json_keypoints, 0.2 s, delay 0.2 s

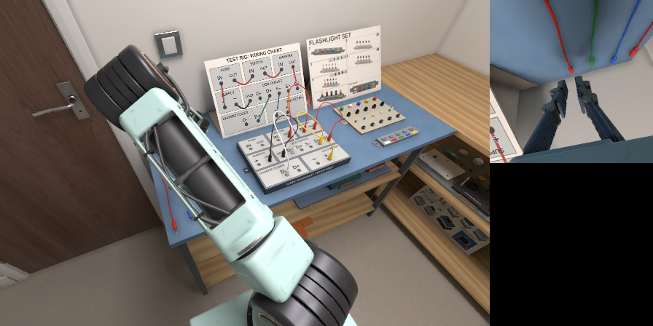R 756 11 73, 80 -2 -60, 3 100 0, 18. Base. Camera -8 103 684, 61 -27 -75, -41 -91 0
{"arm": {"points": [660.2, 13.2, 144.9, 755.7, -7.9, 72.8, 756.7, 29.9, 73.0]}, "base": [0.0, 0.0, 0.000]}

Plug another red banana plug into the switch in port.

{"arm": {"points": [695.9, 12.0, 123.5, 791.2, -9.4, 51.3, 792.2, 28.4, 51.3]}, "base": [0.0, -0.2, 0.000]}
